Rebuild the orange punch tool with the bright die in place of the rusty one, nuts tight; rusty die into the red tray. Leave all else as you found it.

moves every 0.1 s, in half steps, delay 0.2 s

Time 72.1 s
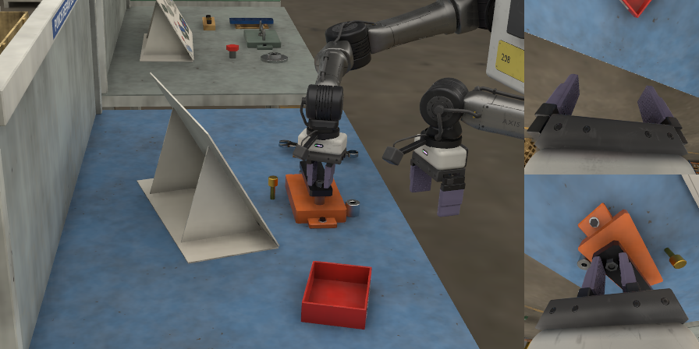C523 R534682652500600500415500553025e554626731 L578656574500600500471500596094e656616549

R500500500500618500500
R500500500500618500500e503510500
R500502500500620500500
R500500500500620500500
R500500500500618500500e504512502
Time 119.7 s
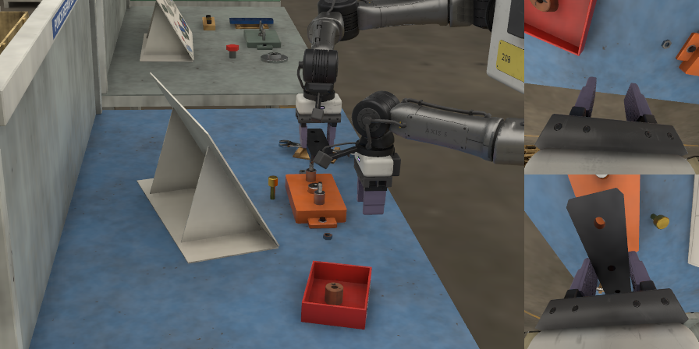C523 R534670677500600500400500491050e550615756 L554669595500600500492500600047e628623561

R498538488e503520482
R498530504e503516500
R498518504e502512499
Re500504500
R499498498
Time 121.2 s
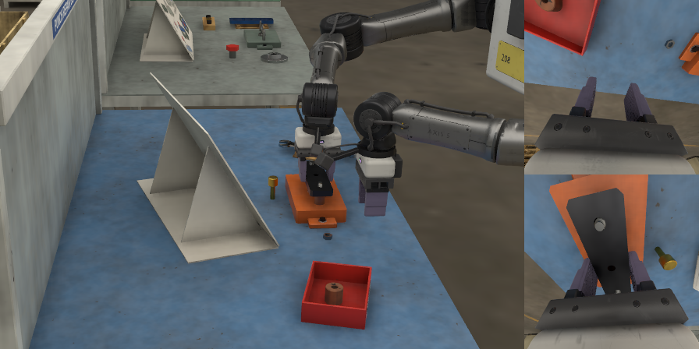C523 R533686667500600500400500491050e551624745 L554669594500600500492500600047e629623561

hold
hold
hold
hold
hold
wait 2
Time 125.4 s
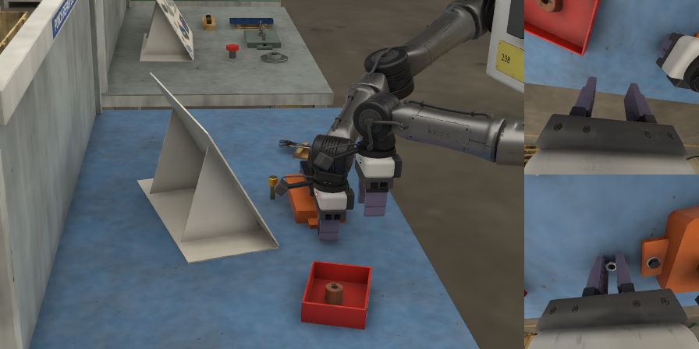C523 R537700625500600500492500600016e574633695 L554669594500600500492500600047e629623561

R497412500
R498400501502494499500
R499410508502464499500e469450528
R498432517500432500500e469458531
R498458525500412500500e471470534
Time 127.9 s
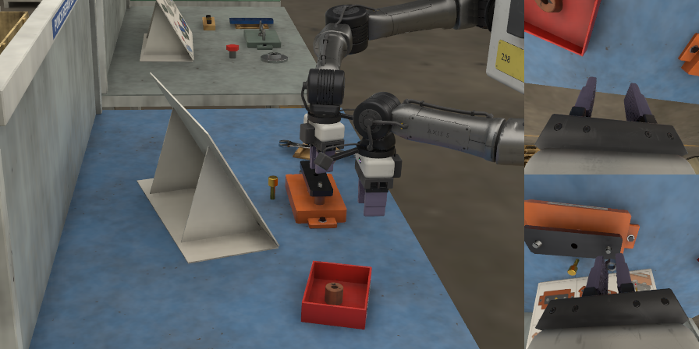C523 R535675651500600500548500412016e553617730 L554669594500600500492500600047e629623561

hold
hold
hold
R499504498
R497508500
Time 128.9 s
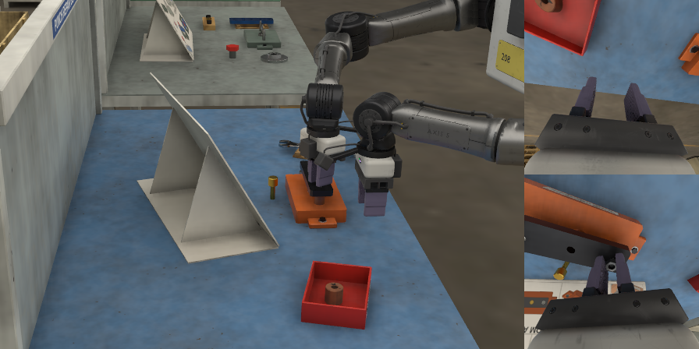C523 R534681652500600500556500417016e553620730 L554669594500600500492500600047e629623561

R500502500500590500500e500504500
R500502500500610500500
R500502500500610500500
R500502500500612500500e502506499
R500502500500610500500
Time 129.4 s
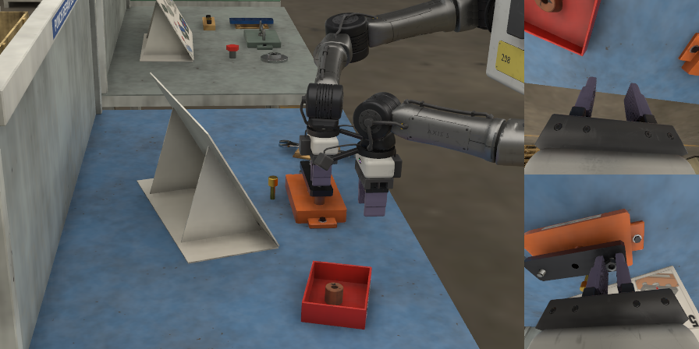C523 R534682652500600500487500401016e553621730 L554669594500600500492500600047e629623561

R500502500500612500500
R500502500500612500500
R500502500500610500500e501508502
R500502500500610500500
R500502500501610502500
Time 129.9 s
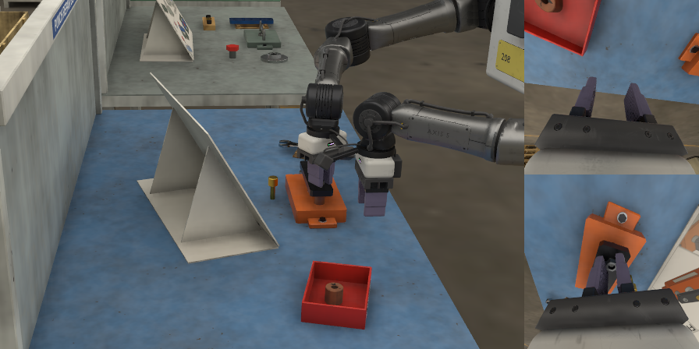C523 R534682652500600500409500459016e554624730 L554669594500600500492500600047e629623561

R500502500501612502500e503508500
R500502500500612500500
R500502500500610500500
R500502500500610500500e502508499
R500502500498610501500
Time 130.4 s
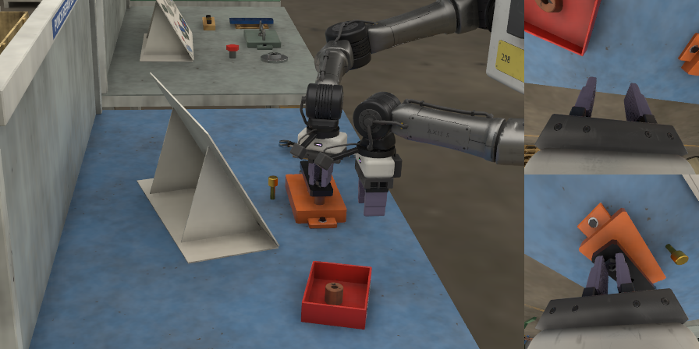C523 R534682652500600500418500557016e554626730 L554669594500600500492500600047e629623561

R500502500500610500500
R500502500500610500500
R500502500500610500500e503510500
R500502500500610500500
R500502500501612502500
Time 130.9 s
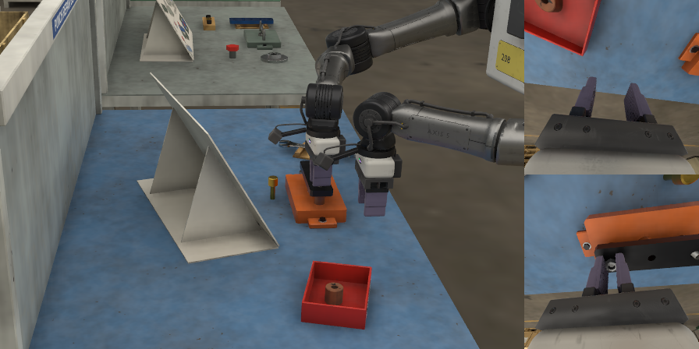C523 R534682652500600500494500600016e555629730 L554669594500600500492500600047e629623561

R500502500501612502500
R500502500498610501500e504514502
R500502500498602501510
R500502500500566500509
hold
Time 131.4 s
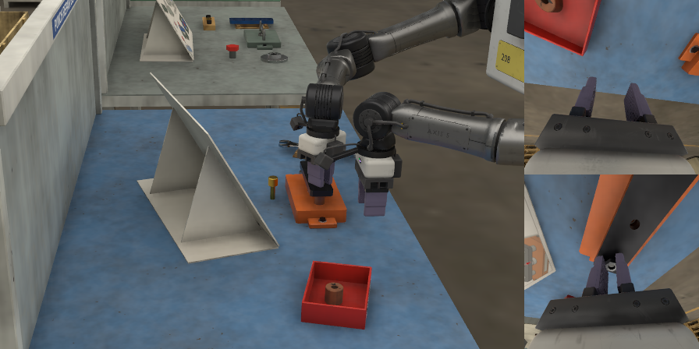C523 R534682652500600500586500551016e556633730 L554669594500600500492500600047e629623561

hold
hold
R500498500498486501500
R499498498500464500500
R499498498500430500500
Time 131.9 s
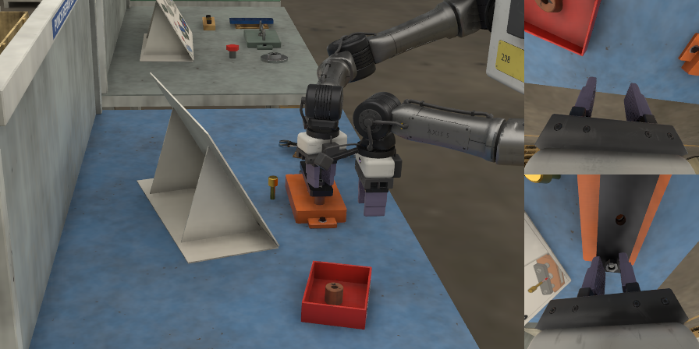C523 R534682652500600500591500542025e557633730 L554669594500600500492500600047e629623561

R499500498500402500500e494482502
R500500500500388500500
R498498501500384500500
R501500502502384499500
R500500500500386500500e494482499
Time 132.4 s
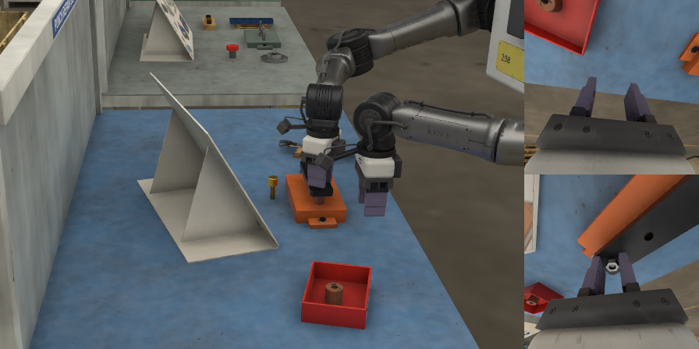C523 R534682652500600500535500594025e556630730 L554669594500600500492500600047e629623561

R500500500500384500500
R498500501500384500500
R500500500502384499500
R500500500502384499500e497484497
R500500500500384500500
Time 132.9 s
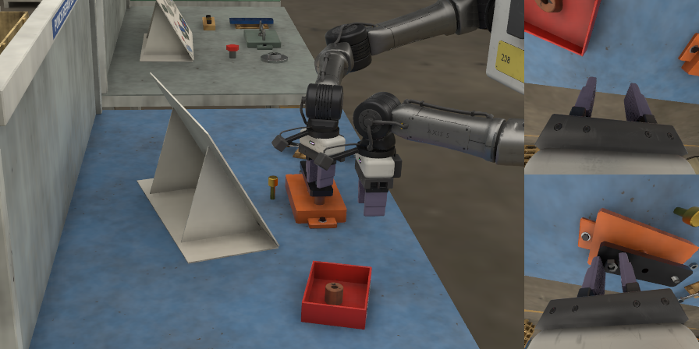C523 R534682652500600500428500569025e554627730 L554669594500600500492500600047e629623561

R500500500500386500500
R500500500500386500500
R502498499500384500500e496486495
R500498500500384500500
R500500500502384499500
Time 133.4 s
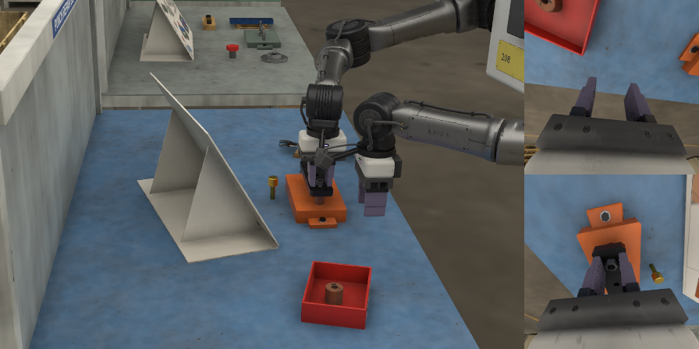C523 R534682652500600500404500471025e554623730 L554669594500600500492500600047e629623561

R500502500502384499500
R500500500500386500500e497490497
R500500500500386500500
R498498501500384500500 L500500500
R500500500499384498500
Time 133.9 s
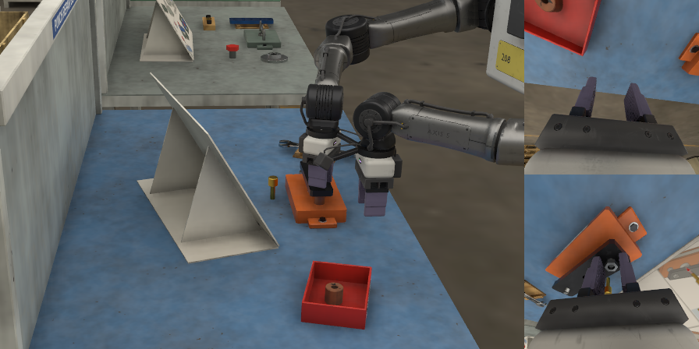C523 R534682652500600500479500402025e553621730 L554669594500600500492500600047e629623561

R500500500500384500500e497488497
R500502500500384500500
R500500500500392500475
R500500500500432500500
R500498500500474500500
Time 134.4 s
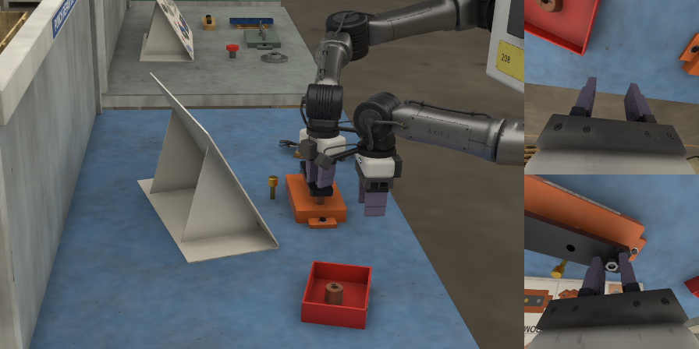C523 R534682652500600500574500432025e553620730 L554669594500600500492500600047e629623561

hold
R500500500
hold
hold
hold
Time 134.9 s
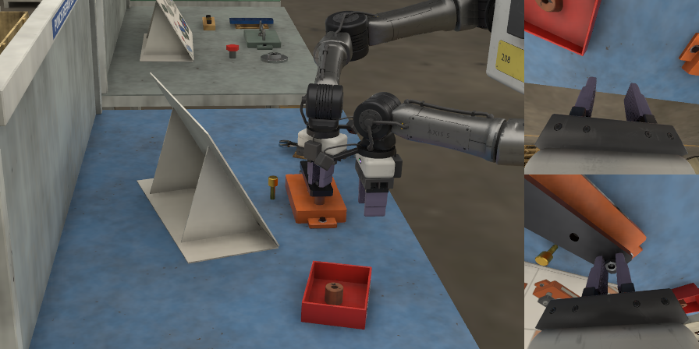C523 R534682652500600500581500441016e553620730 L554669594500600500492500600047e629623561

hold
R500500500500548500500
R500500500500598500500e500504497
R500500500500618500500
R500500500500618500500
R500500500500618500500e500502500
R500500500500618500500
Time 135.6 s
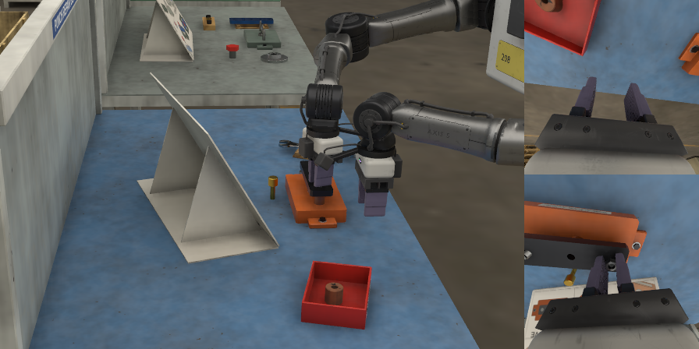C523 R534682652500600500517500401016e553621730 L554669594500600500492500600047e629623561

R500500500500618500500
R500500500500620500500
R500500500500620500500e500504497
R499500498500618500500
R499500498501618502500
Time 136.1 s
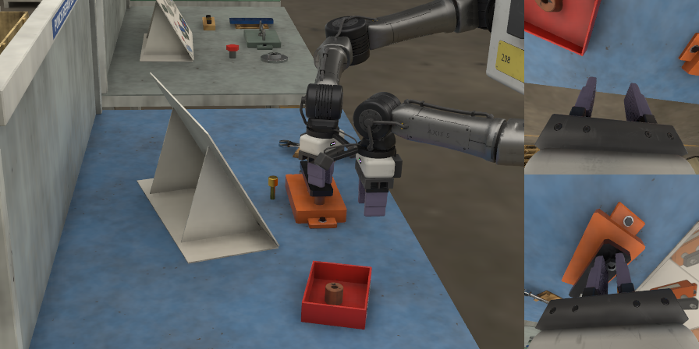C523 R534682652500600500420500440016e554623730 L554669594500600500492500600047e629623561

R499500498501618502500
R499500498500618500500e503512500
R499500498498620501500
R499500498498620501500e501508502
R499500498498618501500
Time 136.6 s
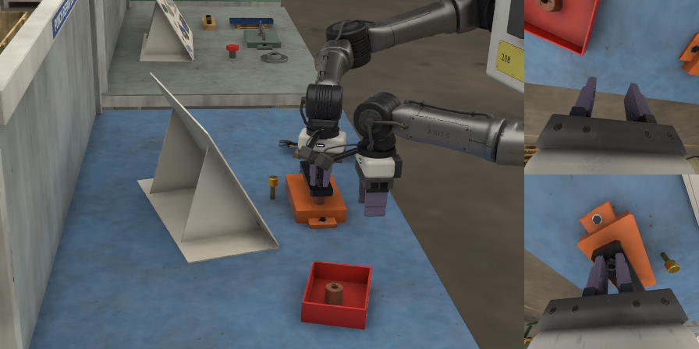C523 R534682652500600500410500543016e554626730 L554669594500600500492500600047e629623561

R499500498500618500500
R499500498500620500500e503512500
R497500500500620503500
R497500500501618502500
R497500500500618500500e504512499
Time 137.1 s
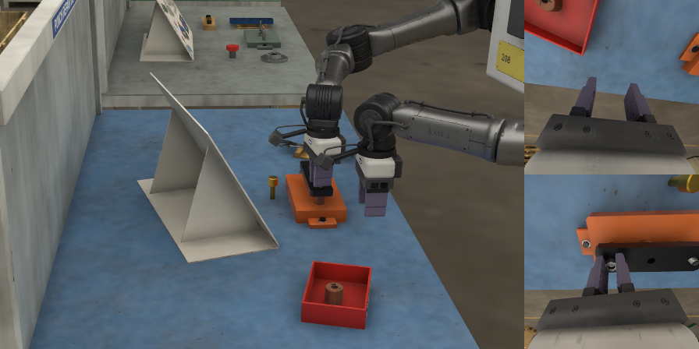C523 R535682652500600500497500600016e555629730 L554669594500600500492500600047e629623561

R497500500500618500500
R497500500501618502500
R497500500501612502510
R497500500500570500509e503506500
R498500501498526501500
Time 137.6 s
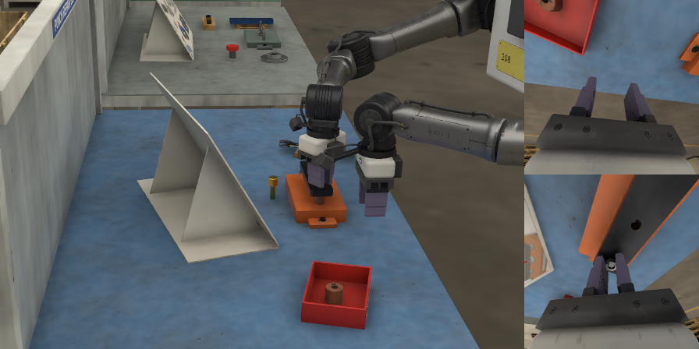C523 R534682652500600500586500551016e557633730 L554669594500600500492500600047e629623561

hold
R500500500500492500500
R502502499502452499500
R502500499500408500500
R500500500500386500500
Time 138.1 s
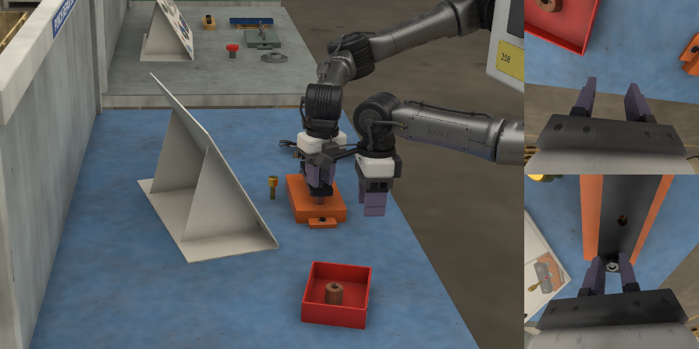C523 R534682652500600500585500553025e556632730 L554669594500600500492500600047e629623561

R498498501500382500500e493480501
R500500500500380500500
R500500500500380500500
R500500500502380499500
R500500500502380499500e496482498
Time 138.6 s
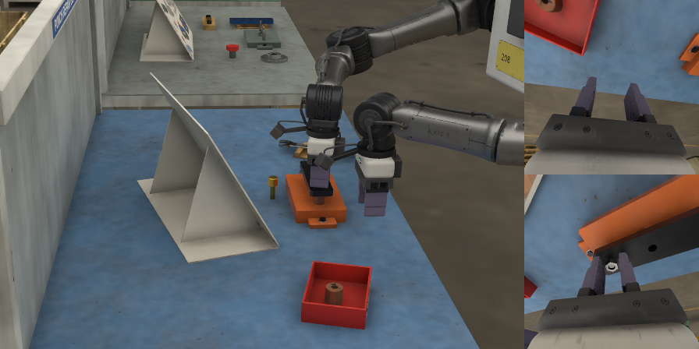C523 R534682652500600500494500600025e555629730 L554669594500600500492500600047e629623561

R500500500500382500500
R500498500500382500500
R500500500500382500500
R500500500500380500500e496488495
R500500500502382499500
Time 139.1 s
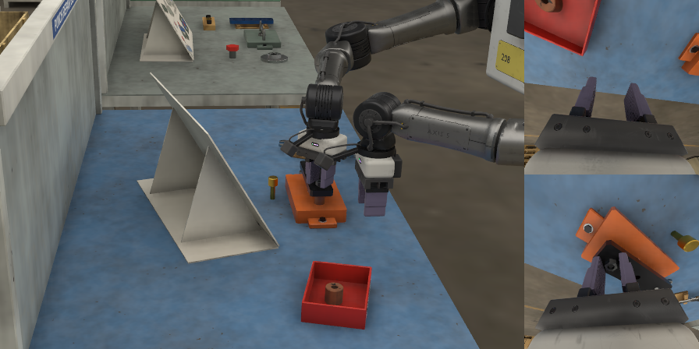C523 R534682652500600500409500541025e554626730 L554669594500600500492500600047e629623561

R500500500502382499500
R500500500500380500500e497488500
R500500500500380500500
R500500500500380500500
R500500500500382500500
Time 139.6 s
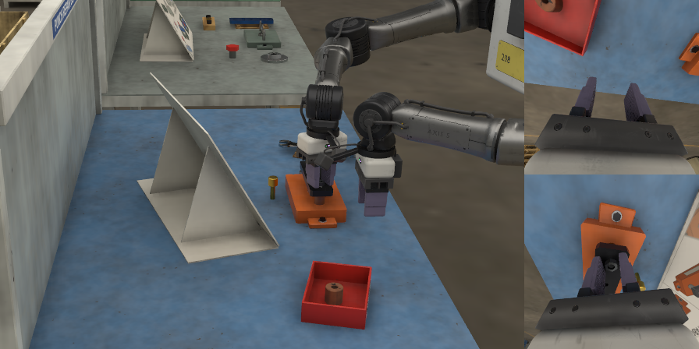C523 R534682652500600500416500446025e554623730 L554669594500600500492500600047e629623561

R500500500500382500500e497490497
R500500500502382499500
R500498500502382499500
R500500500500382500500e498492501
R500500500499380498500
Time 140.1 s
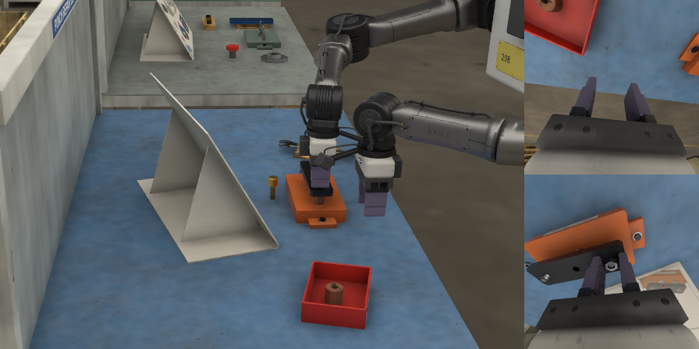C523 R534682652500600501519501402025e553621729 L554669594500600500492500600047e629623561

R500500500500388500475
R500500500500428500500
hold
R500500500
hold
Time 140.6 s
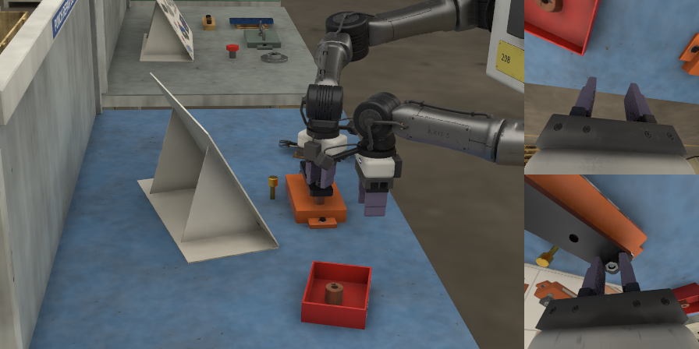C523 R534682652500600500581500441025e553620730 L554669594500600500492500600047e629623561

hold
R500500500500500500500
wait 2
R500500500500548500500e499496496
R500500500500598500500
R500500500500618500500
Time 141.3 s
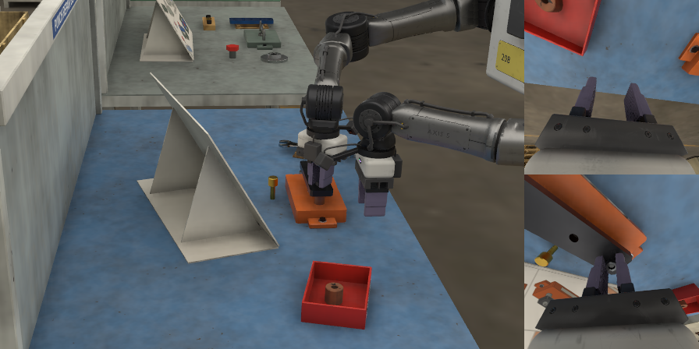C523 R534682652500600500573500431016e553620729 L554669594500600500492500600047e629623561

R500500500500618500500
R500500500500618500500e500502500
R500500500500618500500
R500500500500620500500
R500500500500620500500
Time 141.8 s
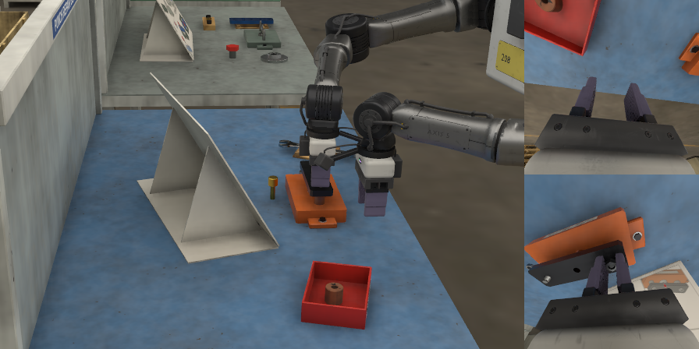C523 R534682652500600500474500404016e553621730 L554669594500600500492500600047e629623561

R500500500500618500500e500504497
R499500498501618502500
R499500498501620502500
R499500498498620501500
R499500498498618501500e501508502
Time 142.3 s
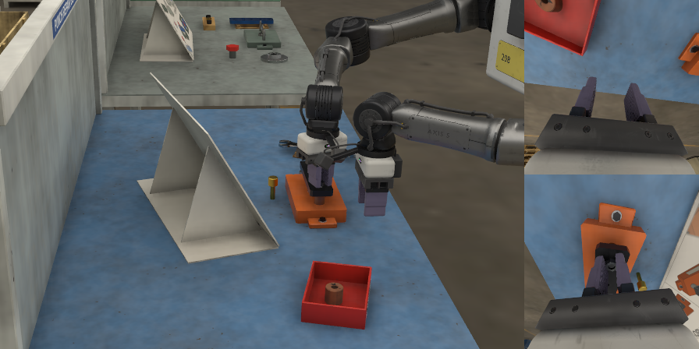C523 R534682652500600501402500479016e554624730 L554669594500600500492500600047e629623561

R499500498500618500500
R499500498500618500500
R499500498500620503500
R499500498500618503500e503508503
R499500498500618500500
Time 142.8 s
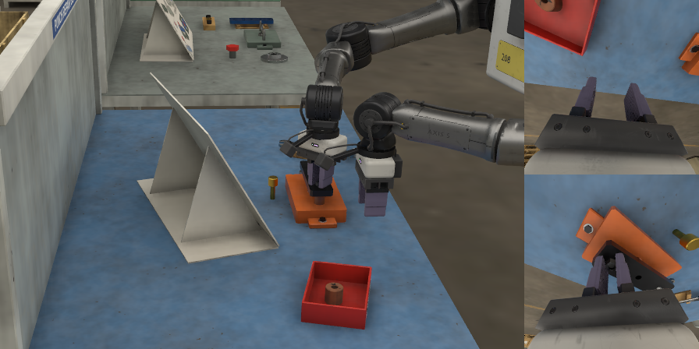C523 R534682652500600500436500577016e555627730 L554669594500600500492500600047e629623561

R497500500500620500500
R497500500500620500500e503512500
R497500500498618501500
R497500500500618503500
R497500500501618502500e506514498
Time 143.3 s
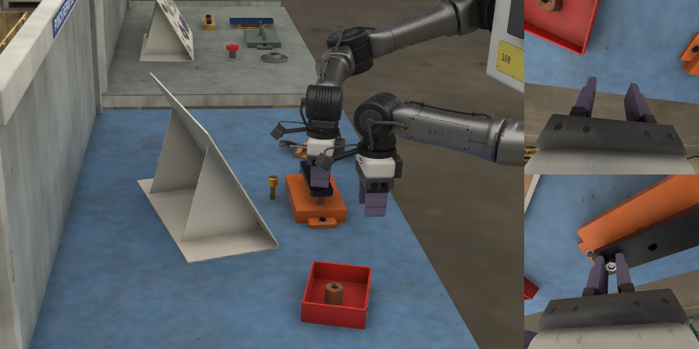C523 R534682652500600500539500592016e555630730 L554669594500600500492500600047e629623561

R497500500500612500510
R497500500498570501509
R497500500498526501500
R497500500500504500500
R500500500500492500500
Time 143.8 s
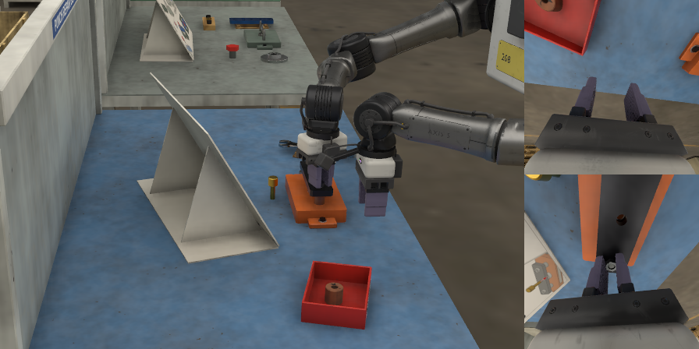C523 R534682652500600500591500541023e557633730 L554669594500600500492500600047e629623561

R503500500500452500500
R503500500500408500500e493482501
R500500500500386500500
R497498500500382500500
R500500500502380499500
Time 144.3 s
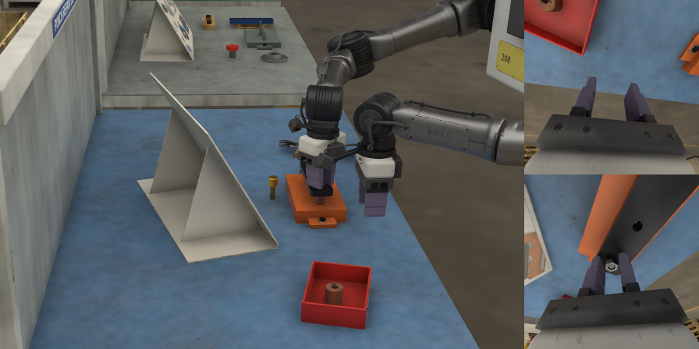C523 R534682652500600500556500583025e556631730 L554669594500600500492500600047e629623561

R500500500500380500500e495482497
R500500500500380500500
R500500500500382500500
R502500499500382500500
R500500500500382500500e496484498
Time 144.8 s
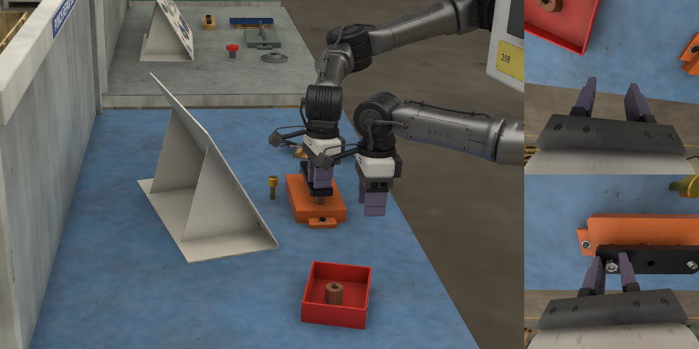C523 R534682652500600500462500592025e555628730 L554669594500600500492500600047e629623561

R498500501500380500500
R498498501502382499500
R500500500502382499500
R502500499500380500500e497486500
R500500500500380500500
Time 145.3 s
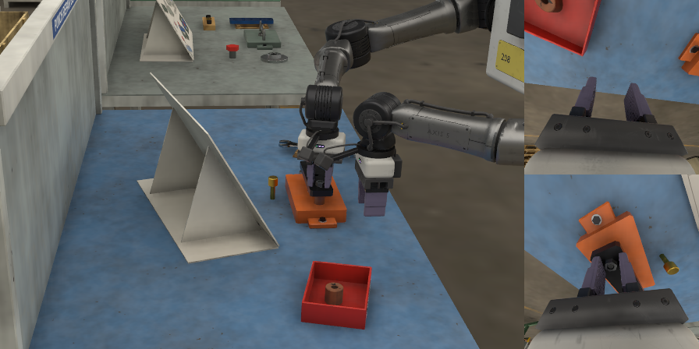C523 R534682652500600501400500499025e554624730 L554669594500600500492500600047e629623561

R500498500500382500500
R500500500500382500500
R500500500500382500500e497490497
R500500500500380500500
R500500500500380500500
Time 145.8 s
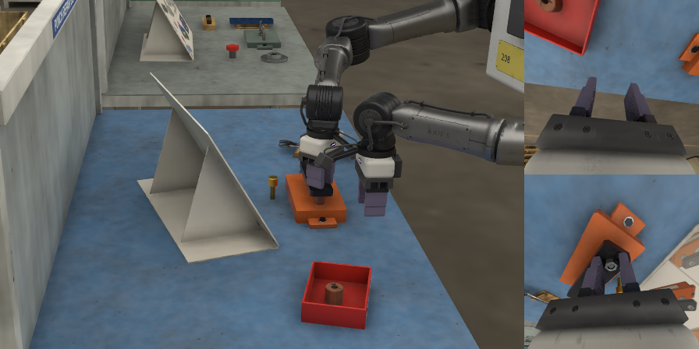C523 R534682652500600500455500411025e553622730 L554669594500600500492500600047e629623561

R501502502502382499500
R500500500502380499500e499490496
R500500500500382500500
R500498500500390500475
R500500500500428500500
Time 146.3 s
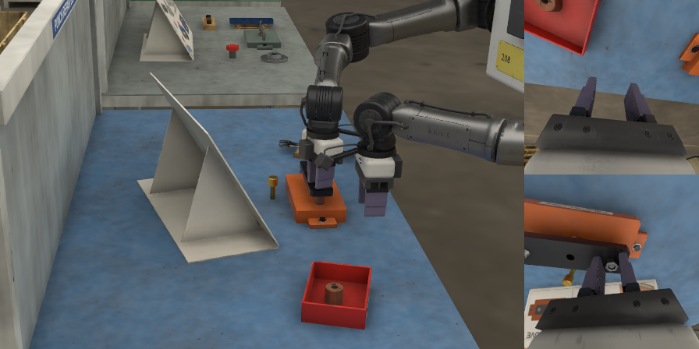C523 R534682652500600500559500419025e553620729 L554669594500600500492500600047e629623561

hold
hold
hold
hold
hold
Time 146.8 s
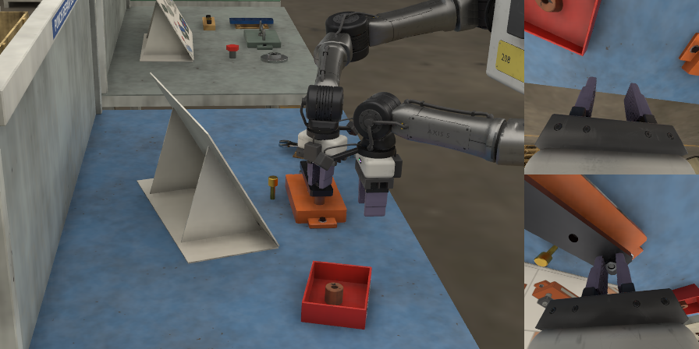C523 R534682652500600500581500441017e553620729 L554669594500600500492500600047e629623561

hold
R500500500500548500500e500496500
R500500500500596500500
R500500500500616500500
R500500500500620500500e501506502
R500500500500620500500
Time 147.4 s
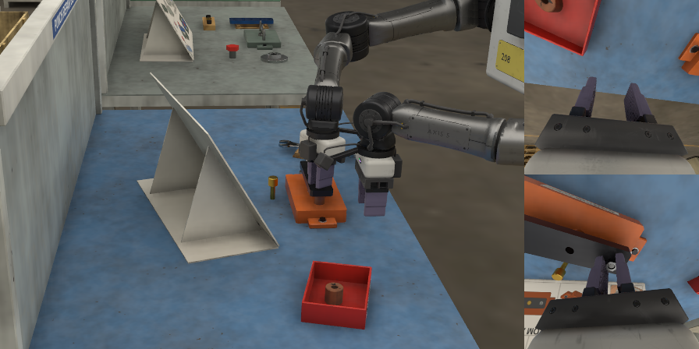C523 R534682652500600500538500407016e553621729 L554669594500600500492500600047e629623561

R500500500500618500500
R500500500500618500500e501506504
R500500500500618500500
R500500500498620501500
R499500498500620503500e501506502
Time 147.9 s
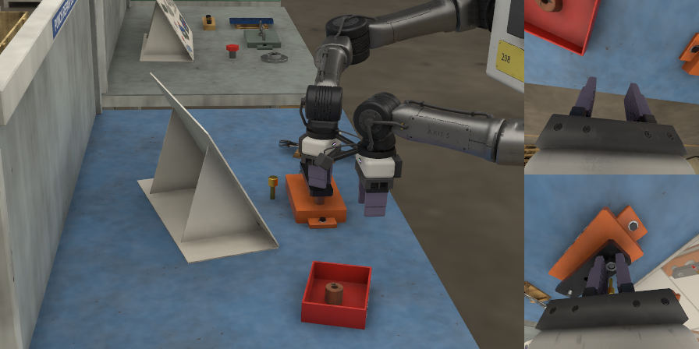C523 R534683652500600500435500424016e554622730 L554669594500600500492500600047e629623561

R499500498501618502500
R499500498500618500500
R499500498500618500500e503510500
R499500498498618501500
R499500498498618501500
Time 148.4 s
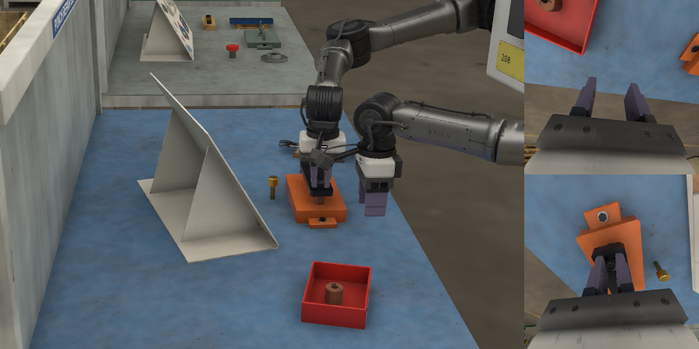C523 R534683652500600501403500523016e554625730 L554669594500600500492500600047e629623561

R499500498498620501500e501508502
R499500498500620500500
R497500500500618500500
R497500500501618502500
R497500500501620502500e503510497
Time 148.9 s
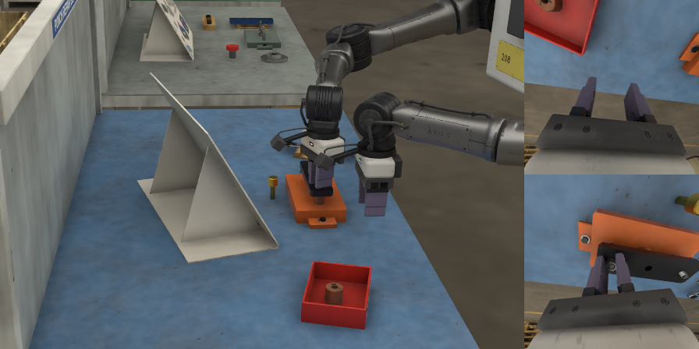C523 R535683652500600500475500597016e555628730 L554669594500600500492500600047e629623561

R497500500501620502500
R497500500498618501500
R497500500500618503500e504512502
R497500500501612502510
R497500500500570500509
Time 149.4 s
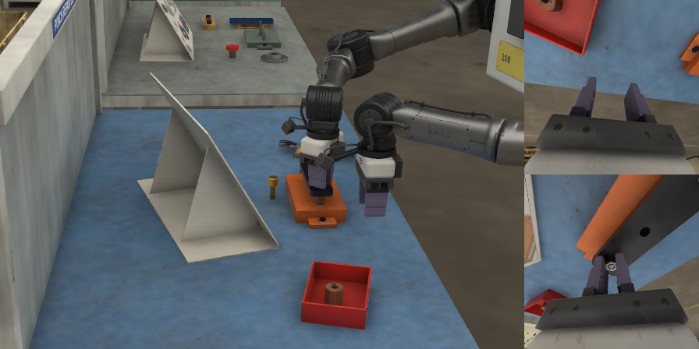C523 R535683652500600500574500567016e556632730 L554669594500600500492500600047e629623561

hold
R498500501498504501500
R500500500500492500500
R503500500500452500500
R502500499500408500500
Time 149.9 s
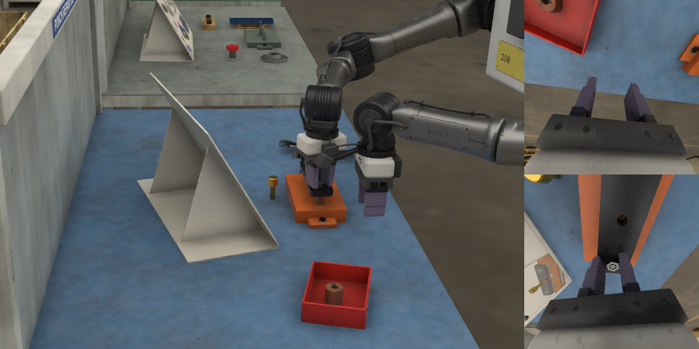C523 R534683652500600500591500542025e556633730 L554669594500600500492500600047e629623561

R500500500500386500500e493480501
R500500500500382500500
R500498500500382500500
R500500500500380500500
R500500500502380499500e496482498
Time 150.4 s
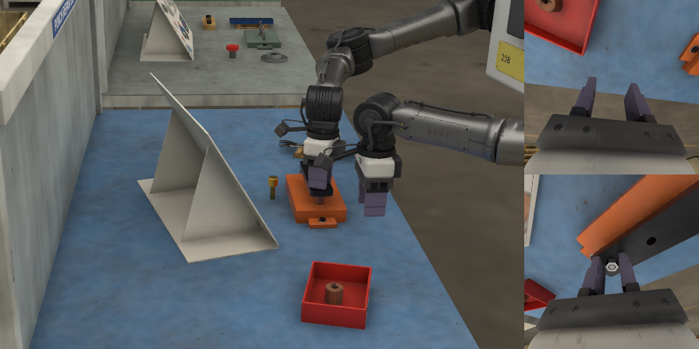C523 R534683652500600500516500599025e555629730 L554669594500600500492500600047e629623561

R500500500502382499500
R500498500500382500500
R500500500500382500500
R500500500500380500500e497486500
R500500500500382500500
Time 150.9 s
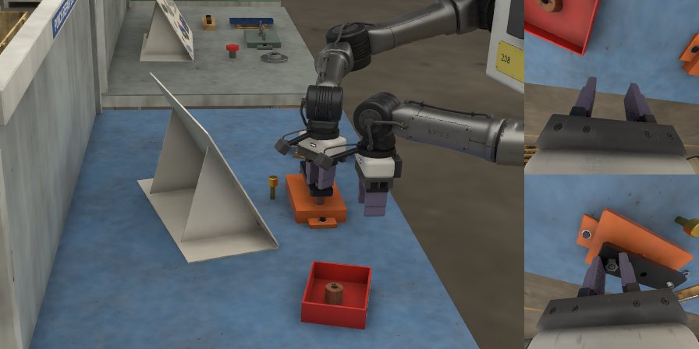C523 R534683652500600500420500559025e554626730 L554669594500600500492500600047e629623561

R500500500500382500500
R500500500502380499500e499488498
R500500500502380499500
R500500500500382500500
R500500500500382500500
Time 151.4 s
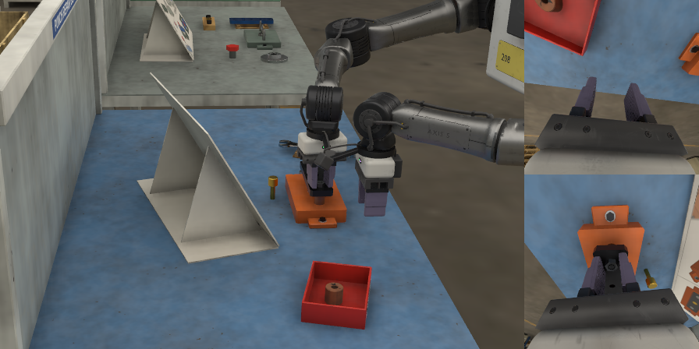C523 R534683652500600500410500456025e554623730 L554669594500600500492500600047e629623561

R498500501500380500500e497486500
R500500500500382500500
R500498500500382500500
R500500500502382499500
R500500500502380499500e500492500
